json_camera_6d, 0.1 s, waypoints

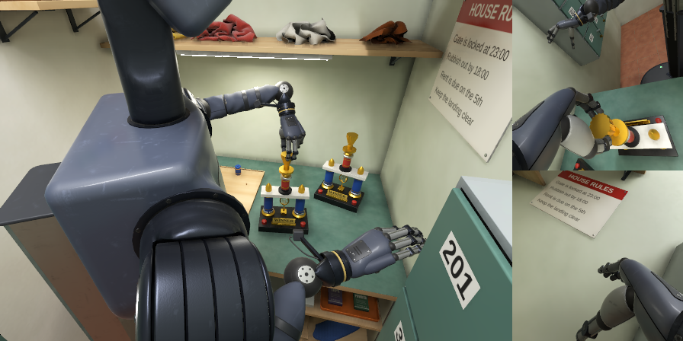R 298 175 571, 82 32 48, 51 -79 -35, 96, tips 15 -12 123, 21 106 124, 4 106 125, -13 107 122, -28 104 102. L 113 -61 957, 2 84 55, -28 -52 80, 39, tips 17 -19 125, 24 -73 125, 6 -73 125, -10 -43 56, -22 -41 51. Base. Camera 1602, -1 -83 -55
{"right": {"position": [0.298, 0.175, 0.571], "rotation": [-0.264, -0.530, 0.806, 0.507, -0.787, -0.352], "gripper": 0.096, "thumb": [0.015, -0.012, 0.123], "index": [0.021, 0.106, 0.124], "middle": [0.004, 0.106, 0.125], "ring": [-0.013, 0.107, 0.122], "little": [-0.028, 0.104, 0.102]}, "left": {"position": [0.113, -0.061, 0.957], "rotation": [-0.960, 0.166, -0.224, -0.278, -0.525, 0.805], "gripper": 0.039, "thumb": [0.017, -0.019, 0.125], "index": [0.024, -0.073, 0.125], "middle": [0.006, -0.073, 0.125], "ring": [-0.010, -0.043, 0.056], "little": [-0.022, -0.041, 0.051]}, "base": [0.000, 0.000, 0.000]}

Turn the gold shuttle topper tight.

{"right": {"position": [0.299, 0.176, 0.571], "rotation": [-0.265, -0.532, 0.804, 0.512, -0.784, -0.351], "gripper": 0.096, "thumb": [0.015, -0.012, 0.123], "index": [0.021, 0.106, 0.124], "middle": [0.004, 0.106, 0.125], "ring": [-0.013, 0.107, 0.122], "little": [-0.028, 0.104, 0.102]}, "left": {"position": [0.113, -0.061, 0.957], "rotation": [-0.950, 0.180, -0.257, -0.314, -0.523, 0.793], "gripper": 0.038, "thumb": [0.017, -0.019, 0.124], "index": [0.025, -0.073, 0.125], "middle": [0.006, -0.074, 0.125], "ring": [-0.010, -0.042, 0.056], "little": [-0.021, -0.041, 0.051]}, "base": [0.000, 0.001, 0.000]}
